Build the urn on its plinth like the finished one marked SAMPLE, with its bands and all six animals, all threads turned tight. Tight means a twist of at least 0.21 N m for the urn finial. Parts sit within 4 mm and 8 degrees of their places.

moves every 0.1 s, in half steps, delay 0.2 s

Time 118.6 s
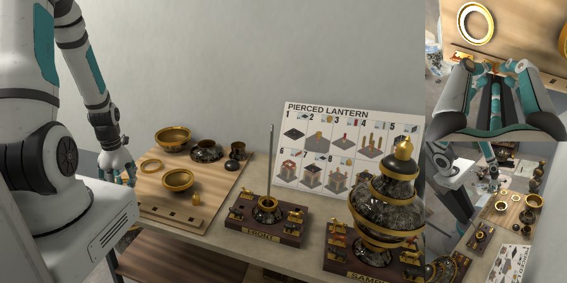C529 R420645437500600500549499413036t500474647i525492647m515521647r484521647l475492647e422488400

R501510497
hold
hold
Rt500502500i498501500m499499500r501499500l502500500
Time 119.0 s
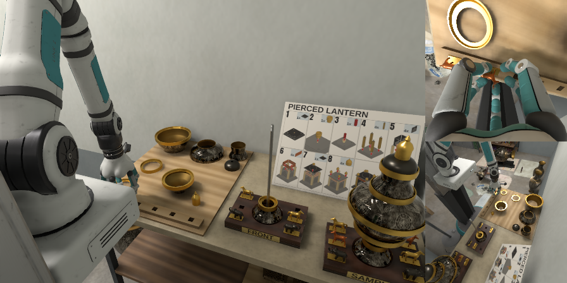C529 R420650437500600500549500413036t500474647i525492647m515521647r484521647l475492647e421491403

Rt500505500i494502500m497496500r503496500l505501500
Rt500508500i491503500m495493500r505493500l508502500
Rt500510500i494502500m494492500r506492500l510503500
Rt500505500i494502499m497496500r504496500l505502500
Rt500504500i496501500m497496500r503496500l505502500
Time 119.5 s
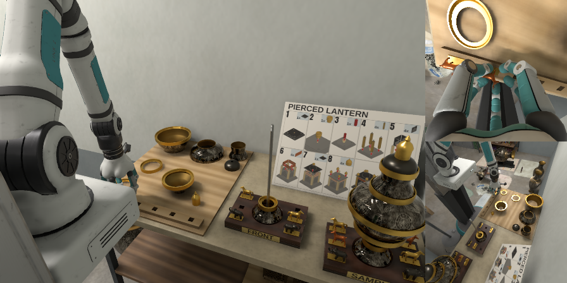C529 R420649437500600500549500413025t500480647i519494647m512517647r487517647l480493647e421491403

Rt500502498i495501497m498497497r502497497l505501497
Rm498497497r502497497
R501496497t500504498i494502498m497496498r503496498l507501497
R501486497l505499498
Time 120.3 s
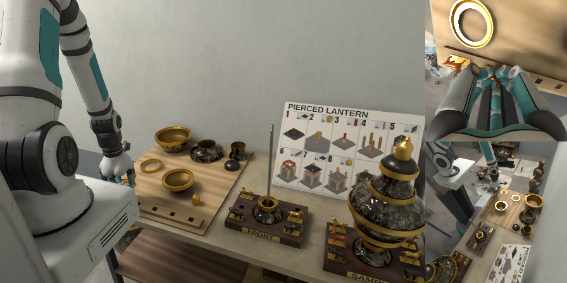C529 R420646437500600500549500413010t500485646i510496645m507510645r493509645l485496646e421487399

hold
R502498499
hold
R503496496
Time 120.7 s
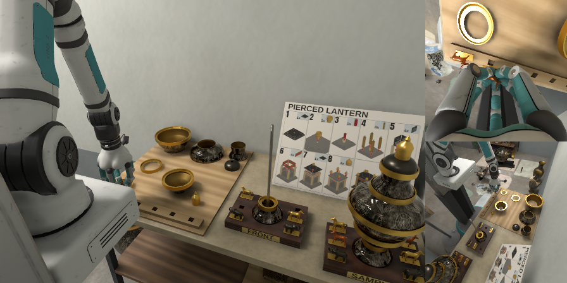C529 R420641437500600500549500413010t500485646i510496645m507510645r493509645l485496646e422485396

R510482498
R522468496
R552464497
R584470495
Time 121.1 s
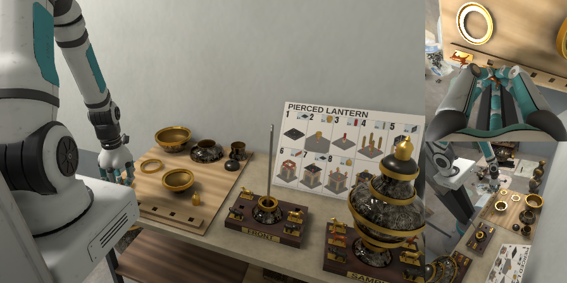C529 R422639437500600500549500413010t500485646i510496645m507510645r493509645l485496646e423483392

R610476494
R623480493498502501500
R629484492
R631486491
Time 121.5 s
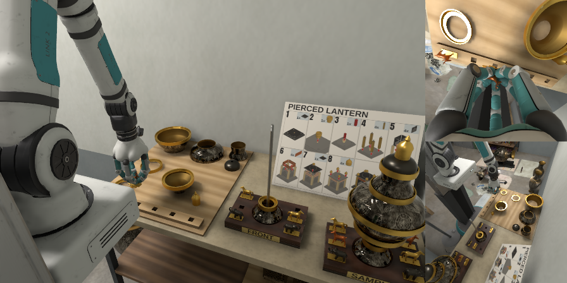C529 R440633436500600500549500413010t500485646i510496645m507510645r493509645l485496646e433481387

R630488489
R629488487
R630490489499502498500
R630492489
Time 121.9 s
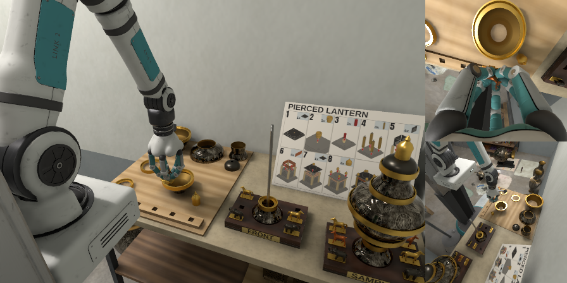C529 R468631434499600499548500412010t500485646i510496645m507510645r493509645l485496646e444483385

R630492494
R631494495497500499500
R631496500
R630496503496500502500
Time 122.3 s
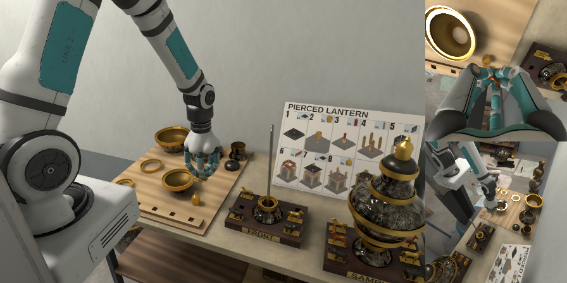C529 R495629433499600499547499412010t500485646i510496645m507510645r493509645l485496646e457487386

R630496503495500503500
R628496499
R626496486497500499500
R621492471
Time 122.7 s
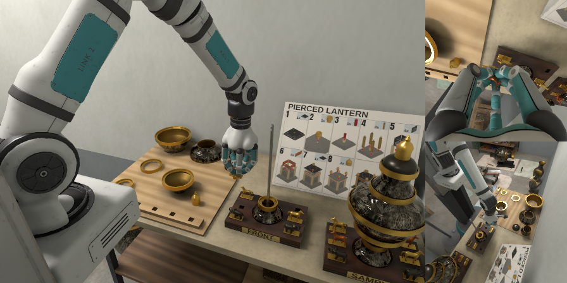C529 R523629433497600495547498412010t500485646i510496645m507510645r493509645l485496646e471497388

R613490449501502497500
R602490431504504494500
R584494425506504493500
R565502432506504493500
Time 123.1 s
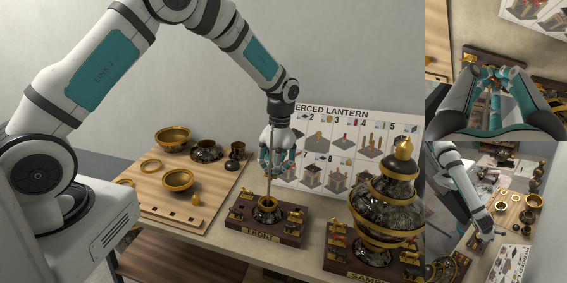C529 R549628425497600495546497411010t500485646i510496645m507510645r493509645l485496646e482504384

R539518451505502496500
R518532474503500496500
R504552489501500497500
R499564498
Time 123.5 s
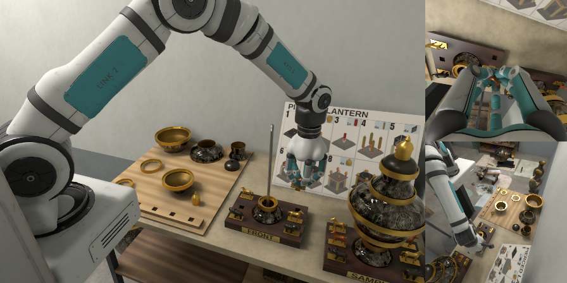C529 R561630413500600499544499410010t500485646i510496645m507510645r493509645l485496646e487507378

R497560499
R497544499
R497522499
hold
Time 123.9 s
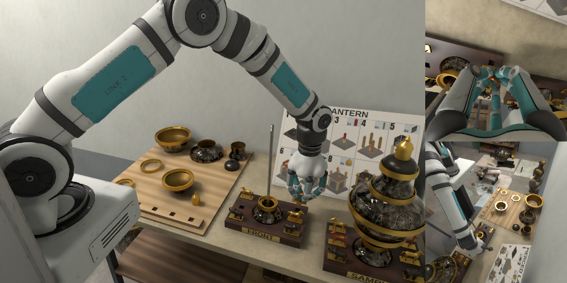C529 R562643413501600499544499410010t500485646i510496645m507510645r493509645l485496646e491514380

hold
hold
R497498499
hold
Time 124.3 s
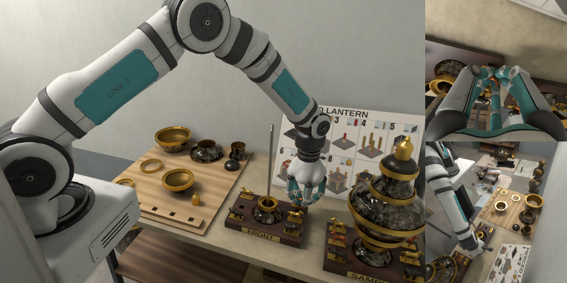C529 R562645413501600499544499410010t500485646i510496645m507510645r493509645l485496646e492514380

R496498500
hold
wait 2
R497502499
R499508498500498500500
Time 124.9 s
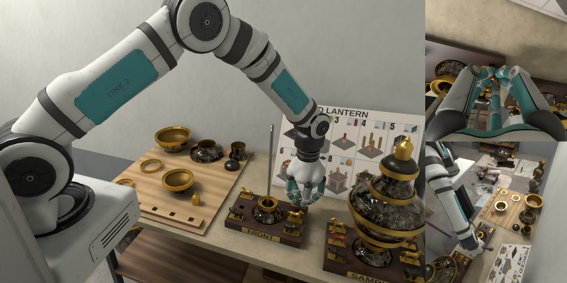C529 R561645413501600499544499410010t500485646i510496645m507510645r493509645l485496646e492514381

R499512498
R497510499
R497504499
hold
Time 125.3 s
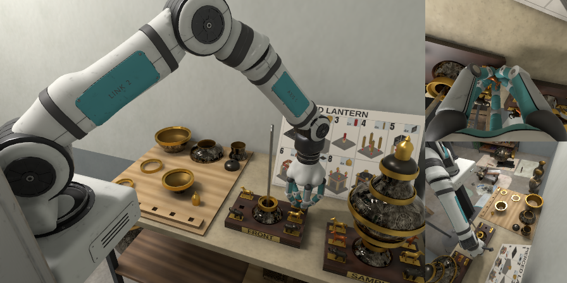C529 R561647413501600499545499411010t500485646i510496645m507510645r493509645l485496646e492516381

hold
hold
R497502499
R497508499t500502499l504498498
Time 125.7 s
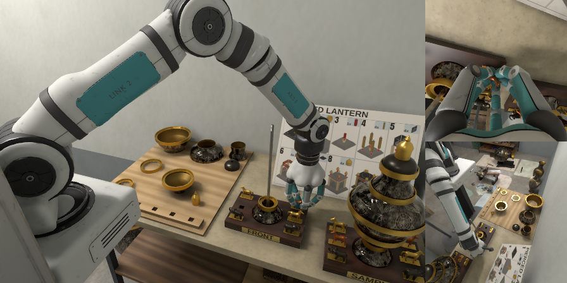C529 R561647413501600499545499411010t500485646i510496645m507510645r493509645l485496646e493516381

Rt500501500i499500500m500499500r501500500l501499500
Rt500499500i501500500m500501500r500501500l499500500
Rr499501500
R497498499t500499500i501500500m501501500r499501500l499499500
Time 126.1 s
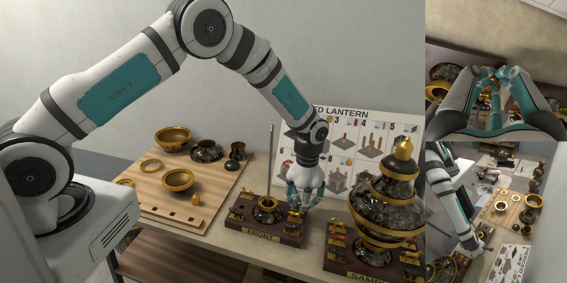C529 R561649413501600499545499411010t500484646i510496645m507510646r493509645l484496647e493517381

Rt500499500i502500500m501501500r499501500l499499500
Rt500497500i503499500m502503500r498503500l497498500
Rt500493500i509497501m505507501r495507501l493497500
Rt500493500i509497501m505507501r495508501l494497500
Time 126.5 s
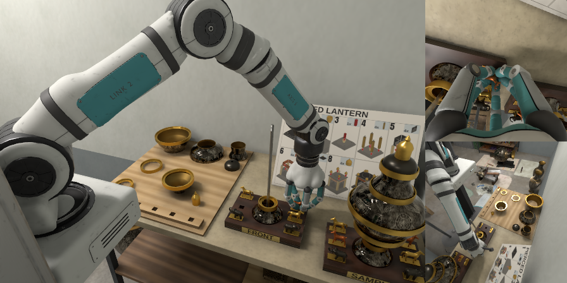C529 R561649413501600499545499411014t500483646i512496645m508511645r492511645l482496647e493517381

Ri508498501m505506501l496498500
Rt500498500
Ri503500500
Ri502500500r499501500
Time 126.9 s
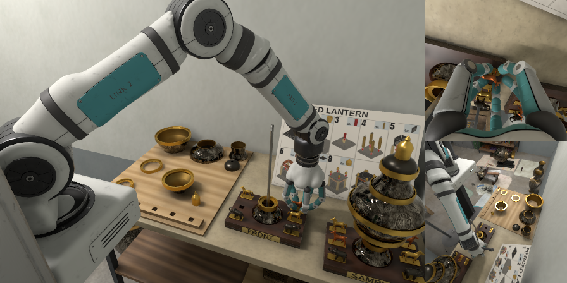C529 R561649413501600499545499411030t500476646i521493646m513518646r487518646l477493646e493517381

Rm500501500
hold
hold
R499472498
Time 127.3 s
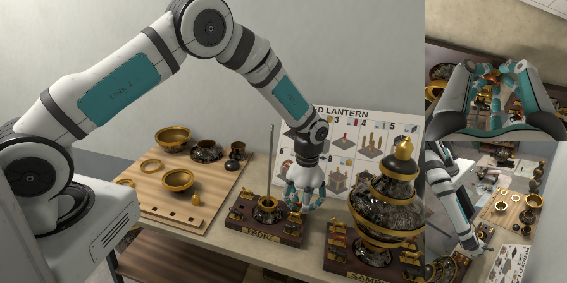C529 R561649413501600499545499411031t500476646i523493646m514519646r486519646l477493646e493517381

R499448498t500498500i502499500m501502500r498502500l498499500
R497432499
R493436503498498501500
R483452521495490503500
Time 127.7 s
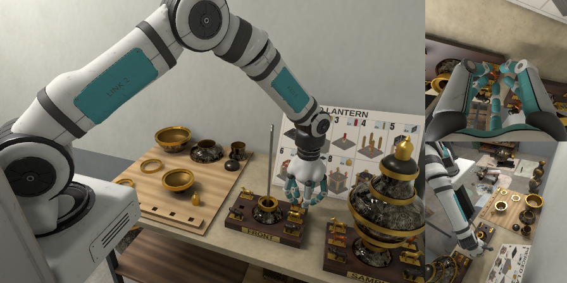C529 R561640413501600499545499411034t500475646i524492646m514520646r485520646l476493646e490511380

R468474540487482506500
R442492559483468510500
R415502569482454513500
R394502561486444513500
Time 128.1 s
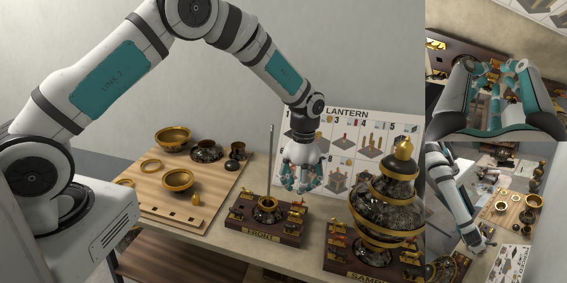C529 R555634420498600491557494418036t500474646i525492646m515521646r484521646l475492646e486509385

R380500546493438514500
R374496529502436513500
R371494517507436510500
R370492511509436509500
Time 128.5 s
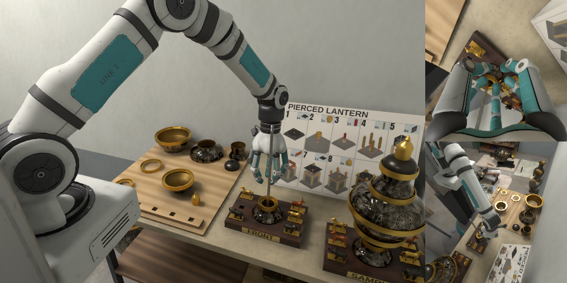C529 R530634431495598483587496451036t500474646i525492646m515521646r484521646l475492646e476504392

R368492507509438509500
R370494506510440506500
R370496506509440505500
R371500508509442505500
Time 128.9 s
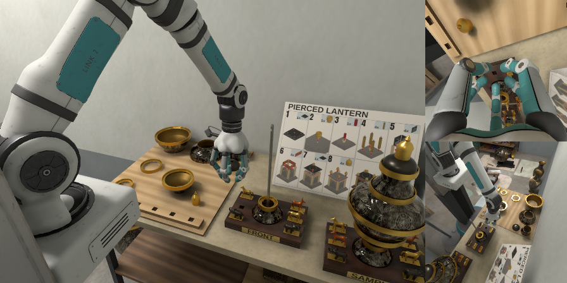C529 R503633433497599488600503496036t500474646i525492646m515521646r484521646l475492646e461493392

R370502511507444506500
R371504513506446504500
R371504513505446502500
R371502513504446503500
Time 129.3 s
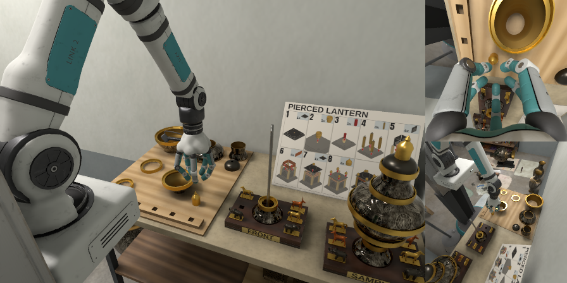C529 R475634436499600492593504537036t500474646i525492646m515521646r484521646l475492646e447487391

R372498514504444505500
R374494514504444505500
R373490512504444505500
R372490510504444503500
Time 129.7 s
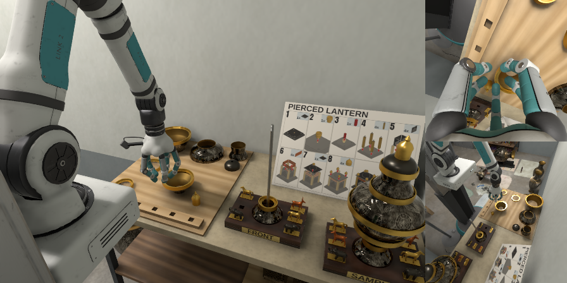C529 R447634439501600495569503572036t500474646i525492646m515521646r484521646l475492646e434484392

R373488512505444502500
R376490510504444505500
R384492508504446505500
R408500506504458503500
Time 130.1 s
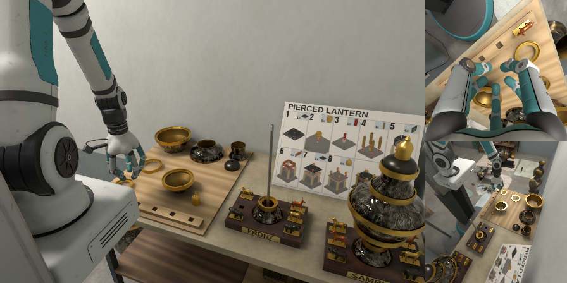C529 R420632442502600498534502594036t500474646i525492646m515521646r484521646l475492646e421482390

R434510505504470503500
R466524503501484502500
R489530501
R500520500
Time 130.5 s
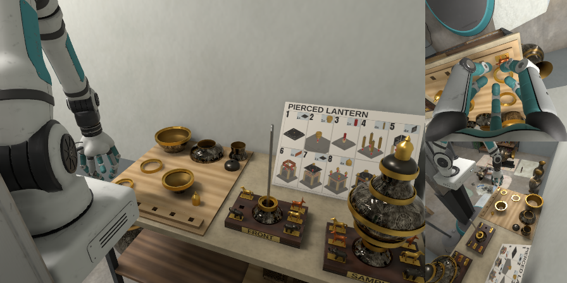C529 R405634443501600500510500599036t500474646i525492646m515521646r484521646l475492646e414484392

R502506499501500502500
hold
hold
R502498499
